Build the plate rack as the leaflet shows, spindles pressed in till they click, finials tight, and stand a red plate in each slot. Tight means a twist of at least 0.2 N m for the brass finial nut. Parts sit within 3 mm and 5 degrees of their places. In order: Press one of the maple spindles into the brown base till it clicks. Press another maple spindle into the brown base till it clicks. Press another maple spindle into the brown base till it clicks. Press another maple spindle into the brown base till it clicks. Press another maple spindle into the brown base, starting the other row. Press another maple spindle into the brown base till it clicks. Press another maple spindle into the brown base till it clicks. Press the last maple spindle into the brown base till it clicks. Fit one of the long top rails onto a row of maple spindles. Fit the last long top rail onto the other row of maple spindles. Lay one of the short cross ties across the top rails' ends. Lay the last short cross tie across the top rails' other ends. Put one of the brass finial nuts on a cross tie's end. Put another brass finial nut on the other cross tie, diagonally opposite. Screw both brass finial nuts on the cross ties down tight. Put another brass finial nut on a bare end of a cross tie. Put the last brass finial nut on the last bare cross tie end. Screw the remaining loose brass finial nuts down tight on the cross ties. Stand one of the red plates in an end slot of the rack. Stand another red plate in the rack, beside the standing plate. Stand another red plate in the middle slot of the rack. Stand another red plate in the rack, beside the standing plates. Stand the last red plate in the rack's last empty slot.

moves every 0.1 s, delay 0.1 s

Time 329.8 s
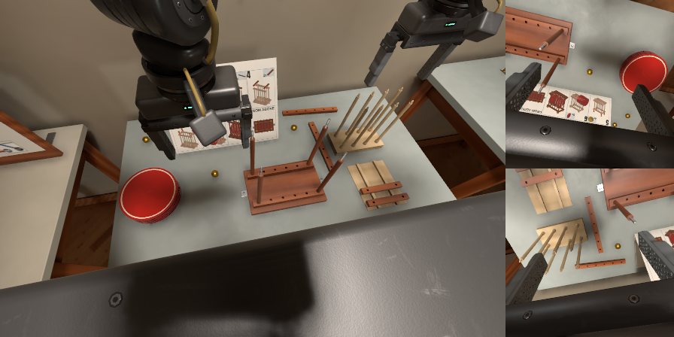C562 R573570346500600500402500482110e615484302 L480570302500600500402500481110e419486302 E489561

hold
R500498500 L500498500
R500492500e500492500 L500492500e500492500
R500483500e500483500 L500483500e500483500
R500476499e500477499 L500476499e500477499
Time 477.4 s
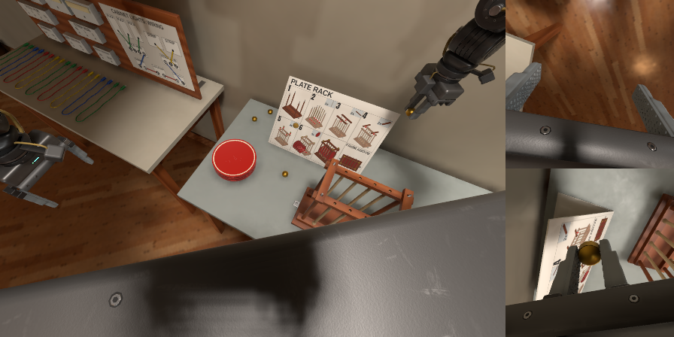C562 R618615368500600500503500400025e635532312 L389612306500600500467500406110e349524265 E489561

R494494510
R499497503501500500500
hold
hold
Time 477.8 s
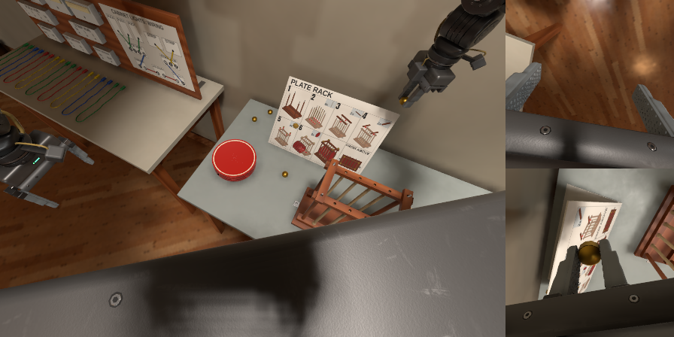C562 R615612375500600500503500400025e630529318 L389613306500600500467500406110e349524265 E489561

hold
hold
B501500501
B503500503
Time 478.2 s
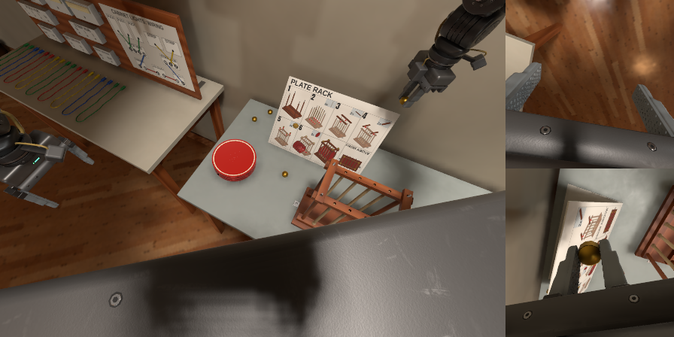C562 R615612375500600501503501400025e630529317 L389613306500600500467500406110e349524265 E489561

B504500504
B504500503
B505500504
B507500506
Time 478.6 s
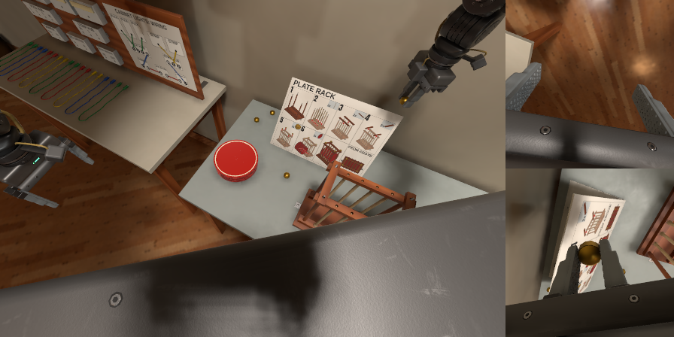C562 R615612375500600501503501400025e630529317 L389612306500600500467500406110e349524265 E489561

B508500507
B508500507
B508500508
B509500510
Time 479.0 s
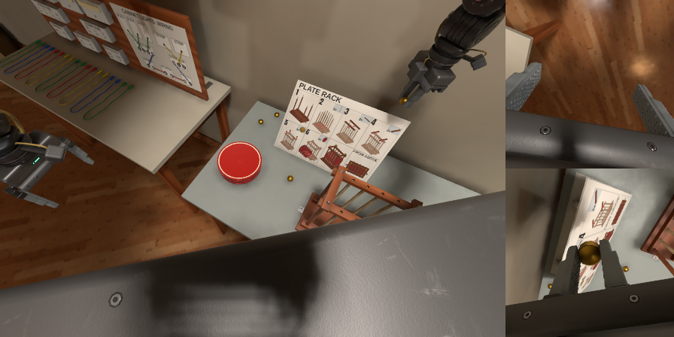C562 R615612375500600501503501400025e630529317 L389612306500600500467500406110e349524265 E489561

B510500511
B510500511
B511500511
B511500511
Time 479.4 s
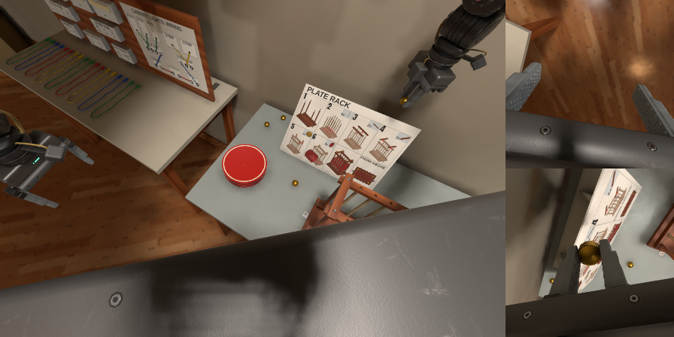C562 R615612375500600501503501400025e630529318 L389612306500600500467500406110e348524266 E489561

B511500511
B510500511
B510500512
B510500511
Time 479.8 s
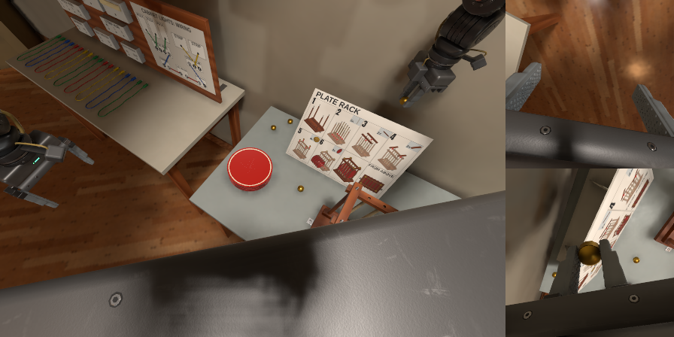C562 R615612375500600501503501400025e630529317 L389613306500600500467500406110e349524265 E489561

B509500511
B509500510
B508500510
B507500509
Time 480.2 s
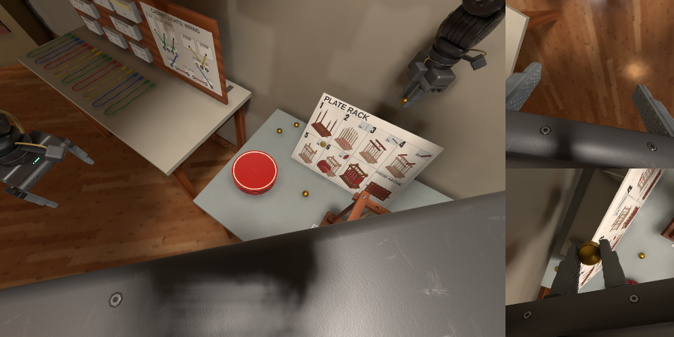C562 R615612375500600501503501400025e630529317 L389613306500600500467500406110e349524265 E489561

B506500508
B506500508
B505500507
B503500505
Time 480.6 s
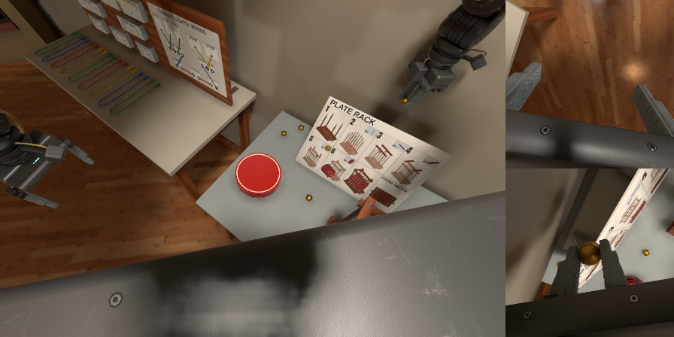C562 R615612375500600501503501400025e630529318 L389612306500600500467500406110e348524266 E489561

hold
B501500503
hold
B501500502
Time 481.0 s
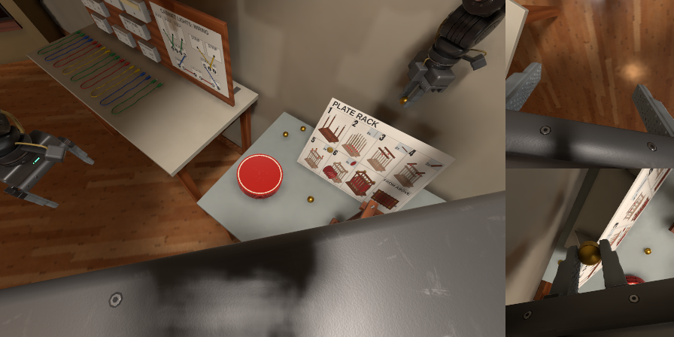C562 R615612375500600501503501400025e630529317 L389612306500600500467500406110e349524265 E489561

B502500503
B503500504
B504500504
B505500504
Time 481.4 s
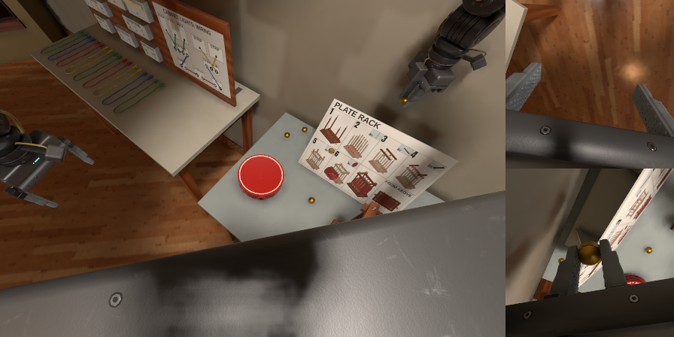C562 R615612375500600501503501400025e630529318 L389612306500600500467500406110e348524266 E489561

B505500505
B505500505
B505500506
B504500506
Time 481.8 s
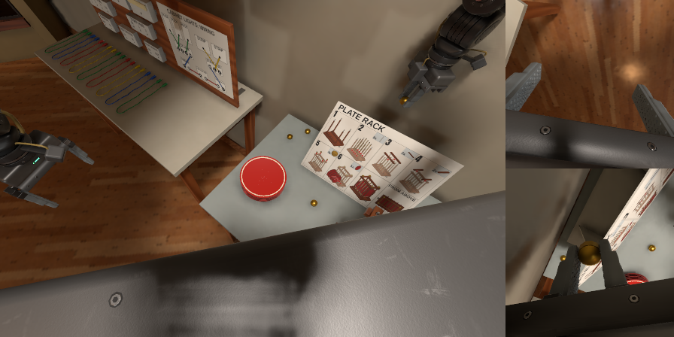C562 R615612375500600501503501400025e630529317 L389612306500600500467500406110e349524265 E489561

B504500505
B504500504
B503500503
hold
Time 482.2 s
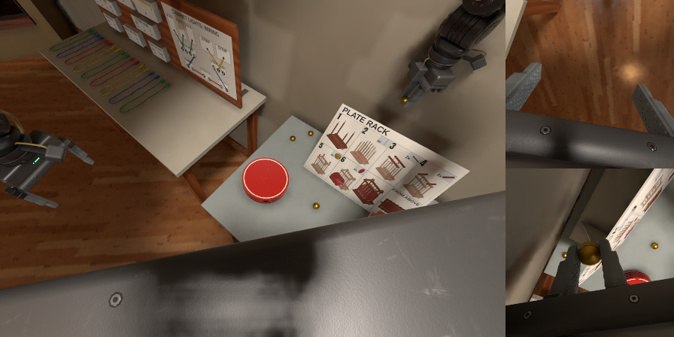C562 R615612375500600501503501400025e630529318 L389612306500600500467500406110e349524266 E489561

hold
hold
hold
R500500500
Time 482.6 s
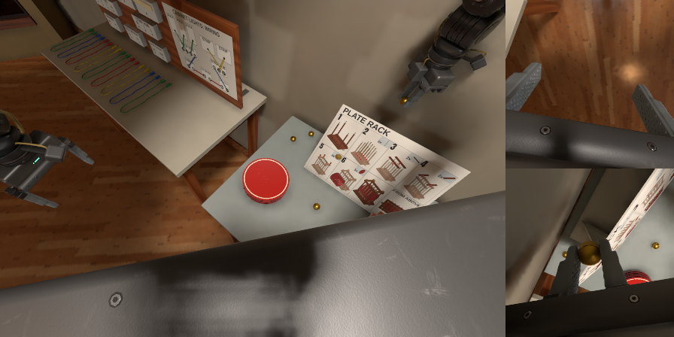C562 R615612375501600501503501400025e630529318 L389612306500600500467500406110e349524266 E489561

hold
R500500500500500500500
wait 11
R491500496
R481500491
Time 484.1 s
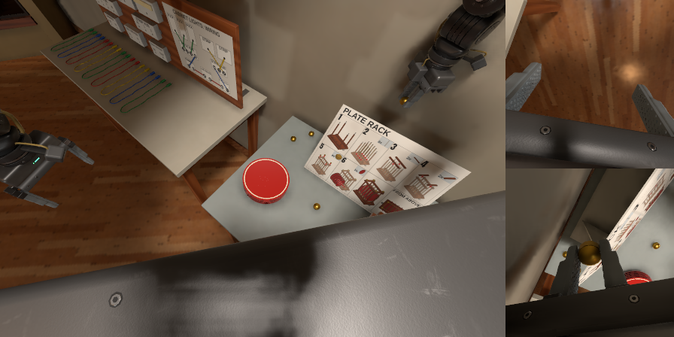C562 R615612374501600501503501400025e631529317 L389612306500600500467500406110e349524265 E489561

R469499485
R459499481
R454499478e495495504
R452500478e490488507
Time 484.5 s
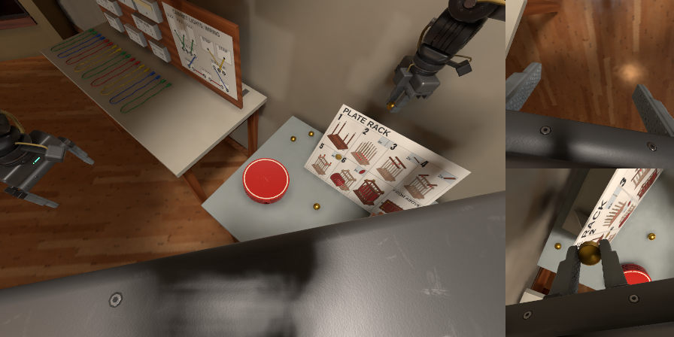C562 R601612368501600501503501400025e631529317 L389612306500600500467500406110e348524266 E489561

R453500478499500501500e487489510
R452500478e485491512
R453500478
R452500478
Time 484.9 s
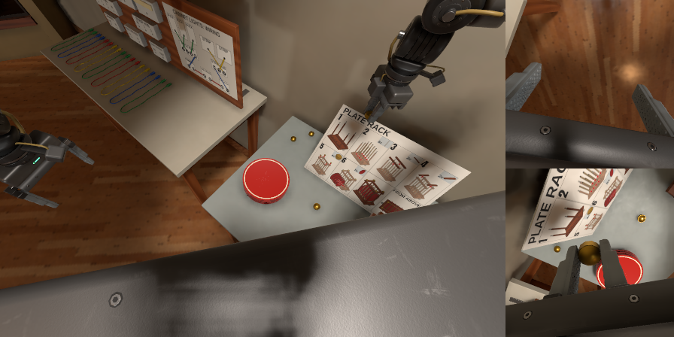C562 R582612359501600501503501400025e626525321 L389612306500600500467500406110e349524266 E489561

R453499479
R456499480
R465500484499500501500
R477500489e483496510
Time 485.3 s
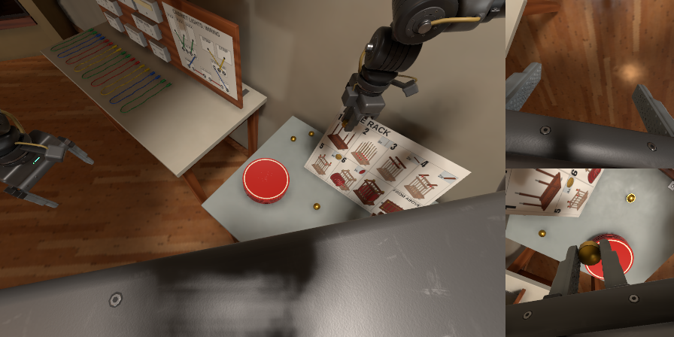C562 R564612351501600501503501400025e617523328 L389612306500600500467500406110e349524266 E489561

R489500495e490496505
hold
hold
hold
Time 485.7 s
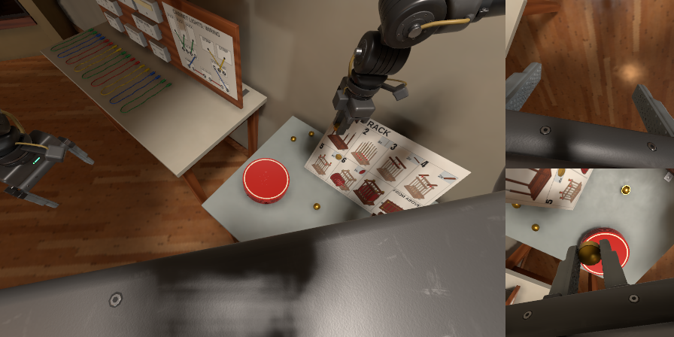C562 R559612349500600500503500400025e613522330 L389613306500600500467500406110e349524266 E489561

hold
B504500500
B513500500
B520500500
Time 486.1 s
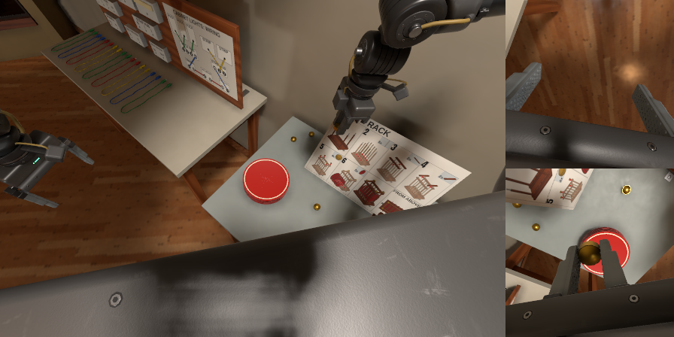C562 R559612349500600500503500400025e613522331 L389612307500600501467500406110e349524266 E489561

B518500499
B509500497
B502500493
B499500488
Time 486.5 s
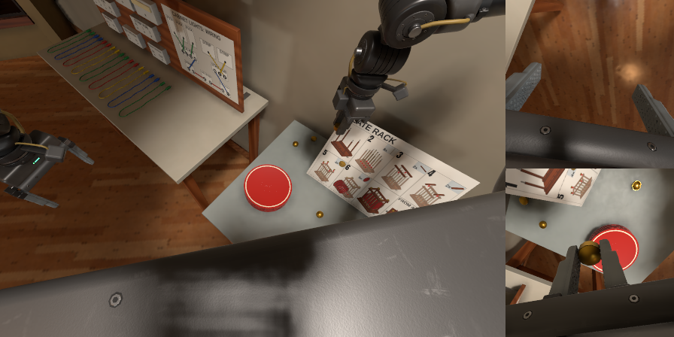C562 R559613348500600499503499400025e613521328 L389613306500600499467500406110e349524262 E489561

B499500481
B499500474
R500502503 L500501505 B500500467
B501500459
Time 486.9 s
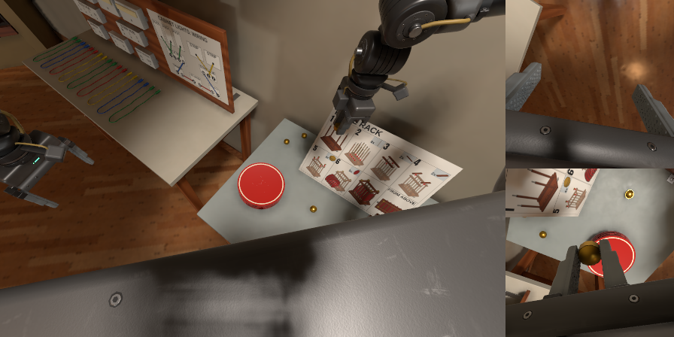C562 R559612349500600501503501400025e611522333 L389612307500600501467501406110e348524265 E489561

L501500502 B501500453
R502499498 B500500447
B499500442
R502499498 B500500437
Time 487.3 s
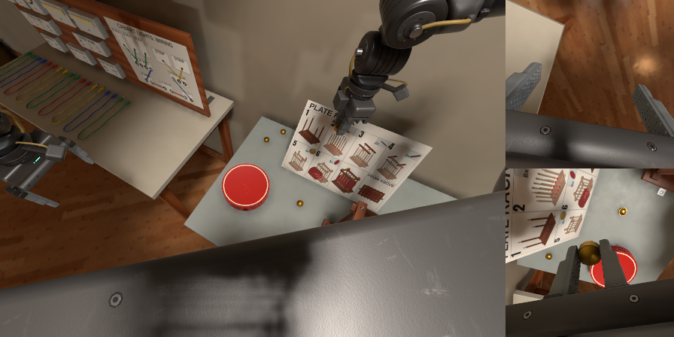C562 R559613349500600500503500400025e611522333 L389613307500600500467500406110e348524262 E489561

B500500431
L500501502 B500500427
B500500424
B501500421
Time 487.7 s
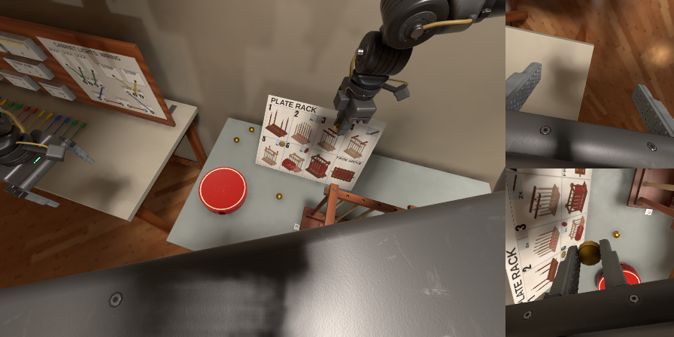C562 R560613348500600500503500400025e611522333 L389613307500600500467500406110e348524261 E489561

B500500419
L501499499 B500500416
B500500415
B500500415
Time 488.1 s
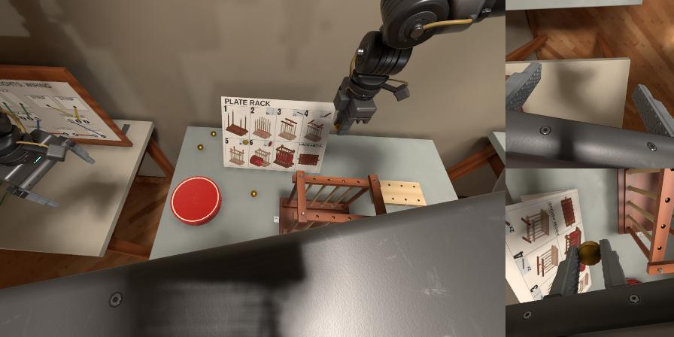C562 R560612349500600500503500400025e610522334 L389612307500600500467500406110e347524261 E489561

B500500415
B500500415
B500500416
B500500420
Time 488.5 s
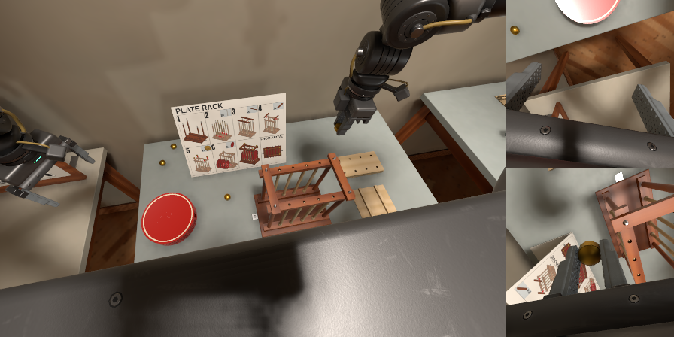C562 R560613348500600500503500400025e610522333 L389613307500600500467500406110e348524261 E489561

B501500422
B501500425
B500500429
B500500435
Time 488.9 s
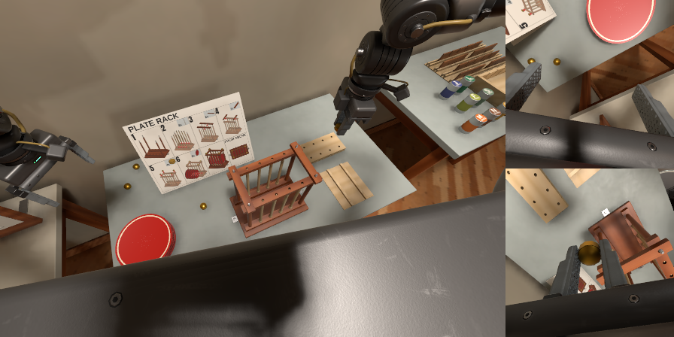C562 R560613348500600500503500400025e611522333 L389612307500600500467500406110e348524262 E489561

B500500439
B500500445
L499500499 B500500450
R499499500 B500500457
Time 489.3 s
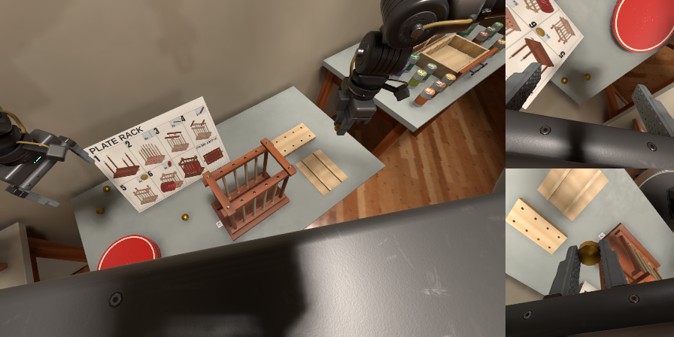C562 R560613349500600500503500400025e611522332 L389612307500600500467500406110e348524263 E489561

B500500464
L499500499 B500500470
B500500477
R499500500 B500500485
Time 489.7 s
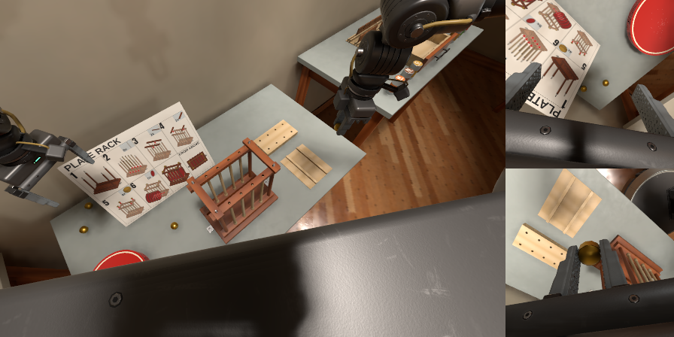C562 R559612349500600500503500400025e612522331 L389612307500600500467500406110e348524264 E489561

R498500500 L499500499 B500500492
hold
hold
hold
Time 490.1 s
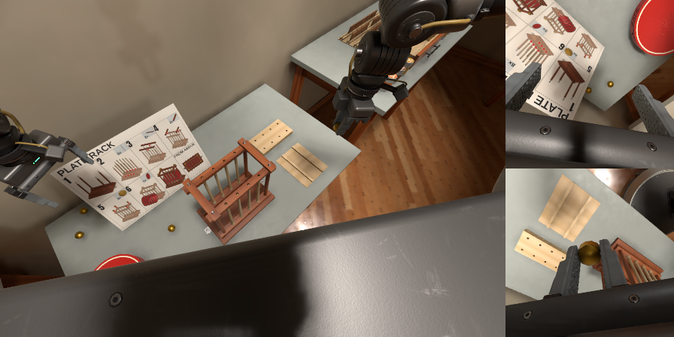C562 R559613349500600500503500400025e613522330 L389612306500600500467500406110e349524266 E489561

hold
hold
L491502498500491500460
L480505495500480500460
L467509492500467500460
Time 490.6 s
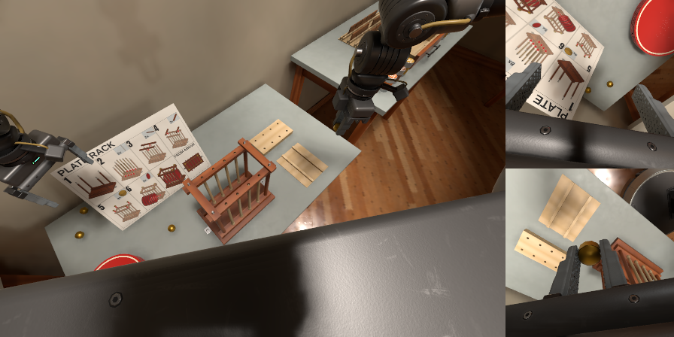C562 R559613349500600500503500400025e613522330 L387613306500600500471500404110e348524265 E489561

L458512490500458500460
L454513488500453500460
L454513488500452500466e490516469
L454513489500451500500e492513471
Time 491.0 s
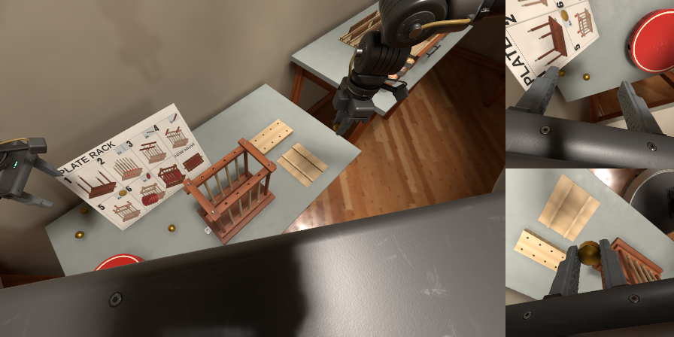C562 R559612349500600500503500400025e613522330 L372617303500600500525500403065e343531253 E489561

L455514490500451501500
L459518490500452501500
L463523491500453501500
L467529492500452501500
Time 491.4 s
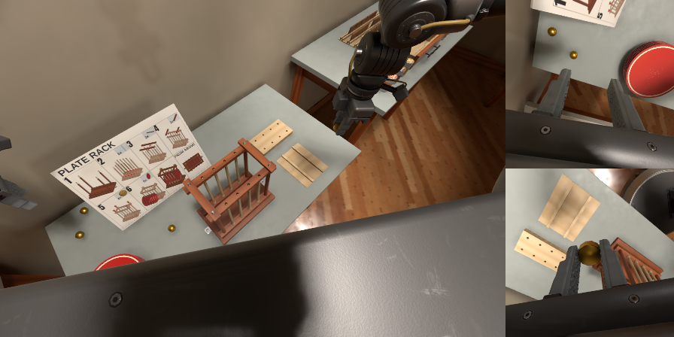C562 R559613349500600500503500400025e613522330 L354623298500600500581499442045e340537243 E489561

L472534495501452501500
L477541495501452500500
Re500501500 L481545496500453500500e500520504
L484550496500455500500
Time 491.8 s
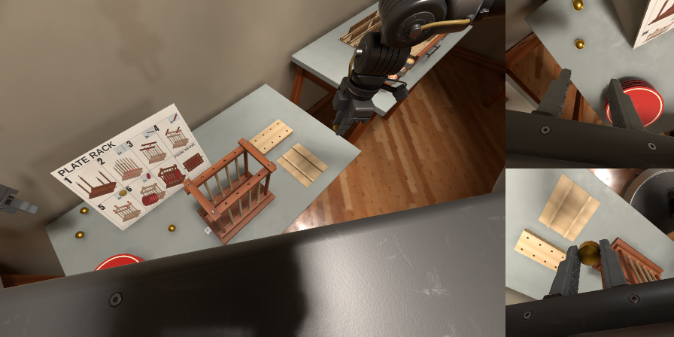C562 R559613349500600500503500400025e613522330 L342637295500600500600500507045e339543240 E489561

L486554497500458501500
L489555498501468501500
L493553499501478501500
L497543499501488500500
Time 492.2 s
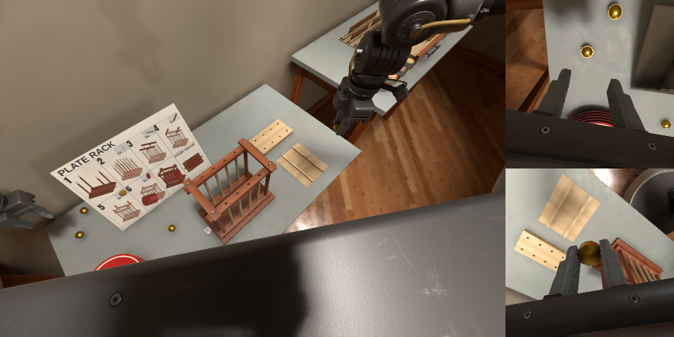C562 R559612349500600500503500400025e613522330 L336659294500600499580500560045e340552246 E489561

L500529501501495500500
L501514501
hold
hold
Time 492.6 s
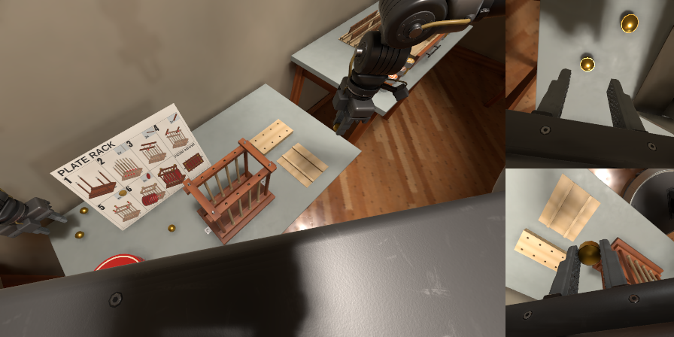C562 R559613349500600500503500400025e613522330 L335672294500600500572500569045e342558250 E489561

hold
L500500501
L501506500
L503515497
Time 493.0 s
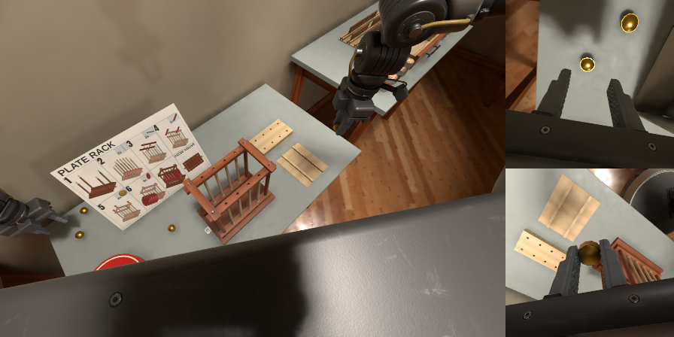C562 R559612349500600500503500400025e613522330 L335672294500600500572500569045e342558250 E489561

L504526495
L505536493
L505540494e508522516
L504538496
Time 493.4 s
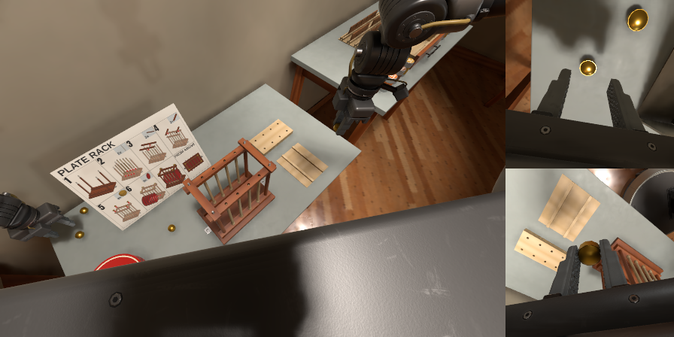C562 R559612349500600500503500400025e613522330 L336682292500600500572500569045e343564253 E489561

L502531499
L501523499
L501515500500500500460
L500507500500500500460
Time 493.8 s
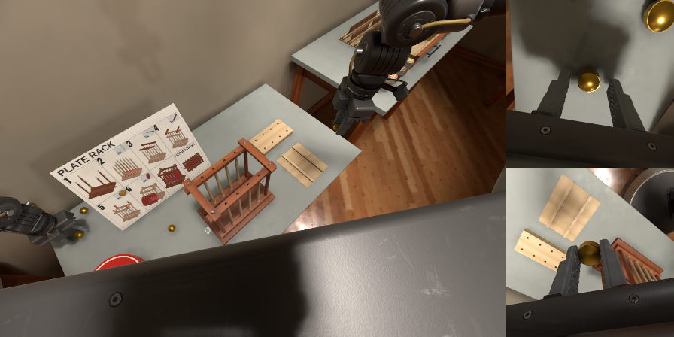C562 R559612349500600500503500400025e613522330 L337695291500600500572500569045e347572259 E489561

L500503500500500500460
L499500500500500500468
hold
hold
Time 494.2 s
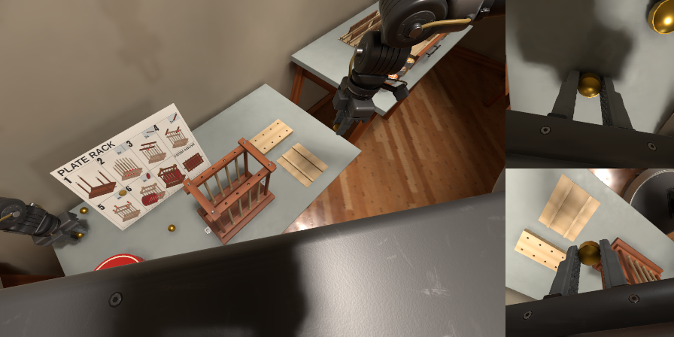C562 R559612349500600500503500400025e613522330 L337697291500600500572500569026e347574260 E489561

hold
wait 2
R497500499500491500500 L500489500
R493501497500480500500 L501477500
R488502495500467500500 L505462501500497500500e488476479
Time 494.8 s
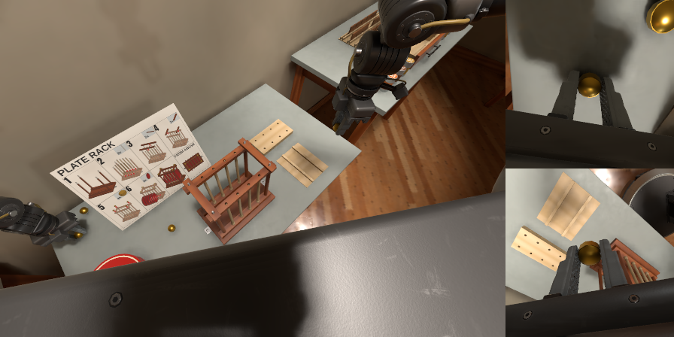C562 R558612348500600500511500401025e613522330 L337694291500600500572500569026e347573259 E489561

R485502494500458500500 L510452501500493500500
R483502494500453500500e486495508 L516447503500488500500
R483503494500452500500e485495508 L521449504500485500500
R484503495500452500500e484497508 L524450505499484500500
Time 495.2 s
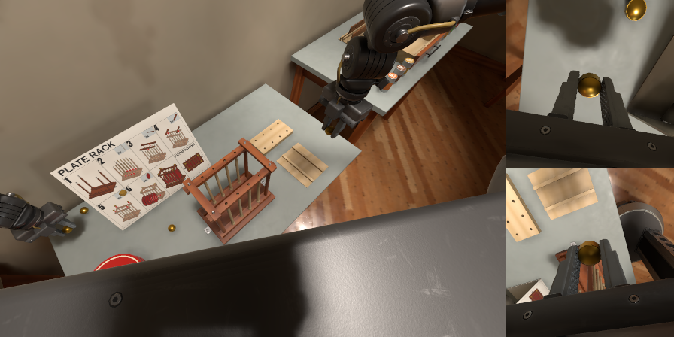C562 R552614346500600500565500424025e608521334 L342675292500600501564500577026e342562250 E489561

R484503494500453500500e485499508 L524450505499483499500
R483503494500452501500e484498507 L525449506499482499500
R483503494500453501500 L524450504499483500500
R483502494500452500500 L525449504500483500500
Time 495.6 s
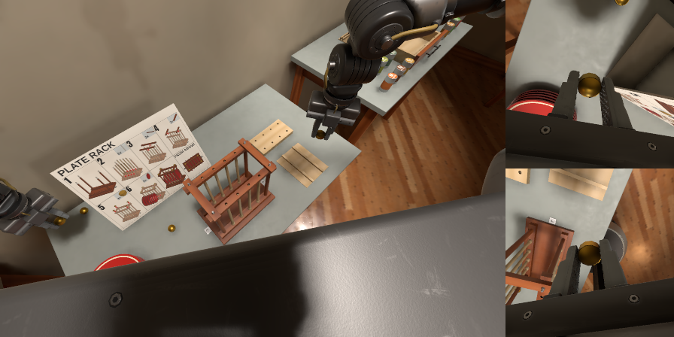C562 R545615344500600500598500482025e601520337 L351654294500600500544500590026e340554244 E489561

R483502494501451500500e489500506 L525449505500482499500e499482500
R483503494500451500500e482499507 L525449505499482499500e500481505
R483503494500452500500e481498507 L527450505499482500500e502478510
R483503495500452500500e481498507 L534457507499481500500e504473519
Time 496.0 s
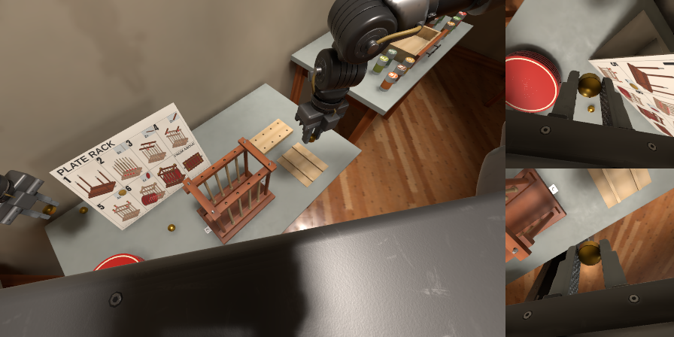C562 R538616342500600500587500549025e594520340 L361633296500600501520499598026e340547243 E489561

R484504494500453501500e483501506 L541467509499481499500e508469527
R483503495500452501500e482500505 L549478510499481499500e511471537
R484503495500452500500 L553490510499482500500e514478545
R484503495500452500500 L556497510499482500500e518485551
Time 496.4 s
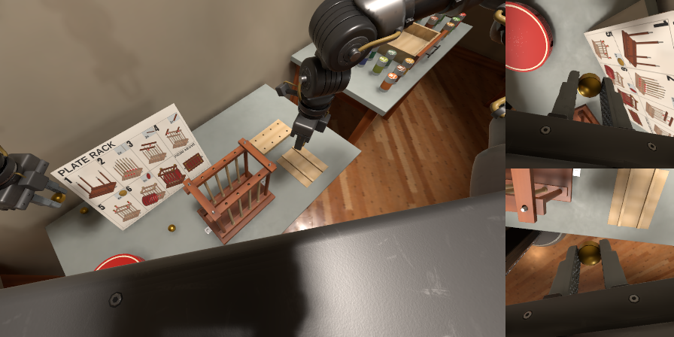C562 R531618339500600500537500593025e586520342 L378622300499600501494499600026e342536252 E489561

R483503494500452500500 L557500512499482499500e522490554
R482503494500452500500 L556500511500483499500e527490554
R483503494500452500500 L556500511500483499500e532491554
R484503494500452500500 L557499511500483499500e537492554
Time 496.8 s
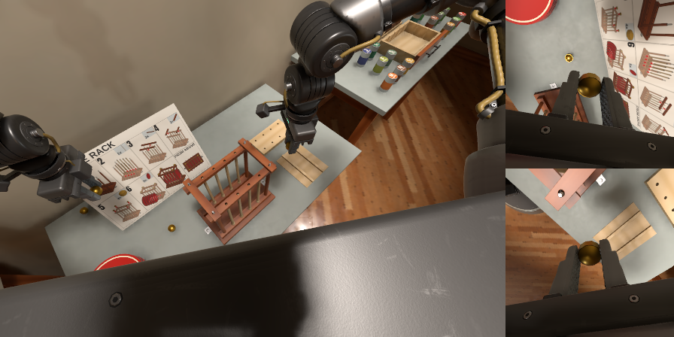C562 R524619337500600500470500595025e578520344 L401621304499600500470500595026e351531274 E489561

R484503493500452501500 L557500511500483499500e540495552
R484503494500452501500 L556500510500483499500e546494549
R483503494500452500500 L555500511500483499500
R483503494500452500500 L556499511500482500500
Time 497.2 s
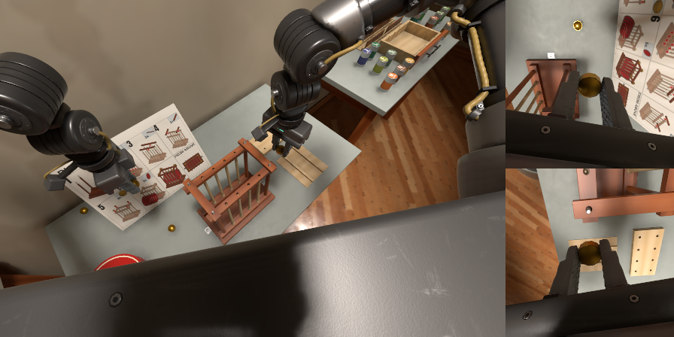C562 R517620335499600500417499555025e570520345 L424621309500600500448500585026e367527296 E489561

R484503494500455500500 L556499511500482500500
R488502496500464500500 L555500510500483500500
R492501497500475500500 L551500510500484499500
R496501498500487500500 L541501507500488499500e538500518
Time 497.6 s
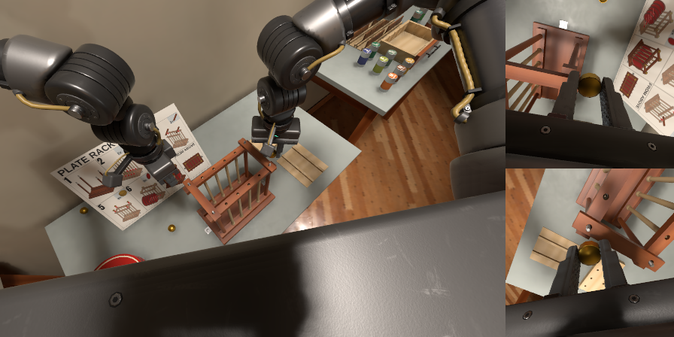C562 R511622333500600500400500501025e563521346 L446621313499600500429500570026e389526312 E489561

L527502505500492499500e527501511
L512502502500496500500e513499505
R499499499500500500500 Le504501502
L499500500
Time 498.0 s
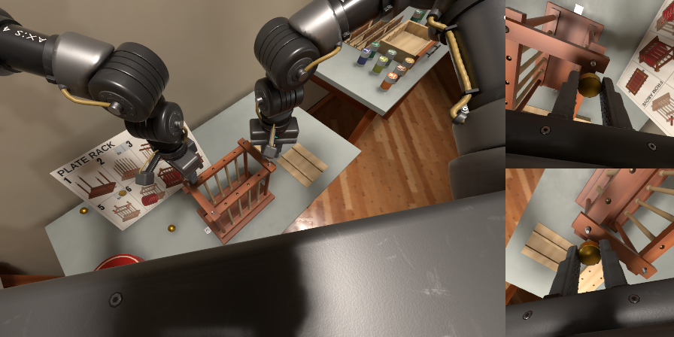C562 R511622332500600500400500494025e561521346 L456622315500600500422500562026e401527317 E489561

hold
R500500500
R501502498 L499501499501499500500
R501505495500501500500 L497505496501498500500
